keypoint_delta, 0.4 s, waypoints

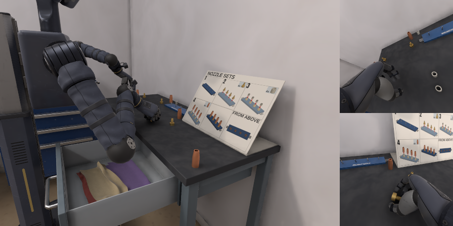R -81 330 961, 5 84 54, 100 0 -8, 22, tips 15 21 124, 15 72 125, 6 43 74, -10 40 66, -21 39 60. L -272 245 1258, 0 100 0, -58 0 -82, 24, tips 15 -27 124, 23 -66 125, 6 -66 125, -10 -40 66, -21 -39 60. Base. Camera 1147, 1 30 96, 100 -3 0

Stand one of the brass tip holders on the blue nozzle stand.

R500500500507501500493501501t500505500i500496500m500500499r500500499l500500499 L500500500498500496503500504t500500500i500500500m500500500r500500500l500500500 B500500500
